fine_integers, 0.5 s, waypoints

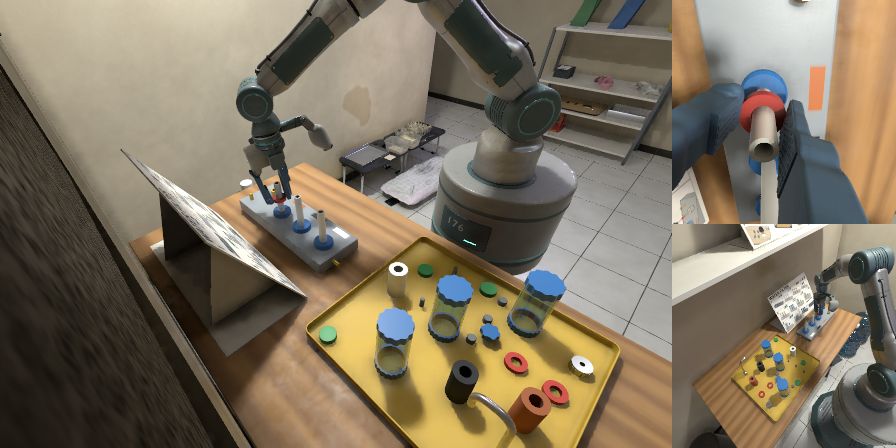R 528 -313 97, -11 3 -99, -96 25 11, 33. Base. Camera 857 328 569, -47 -61 -64, -77 63 -4
52786,-31311,9675,18718,-24327,-1358,3304,0,0,0

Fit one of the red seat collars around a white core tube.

52812,-31314,6222,18718,-24336,-1341,2,-3,0,0
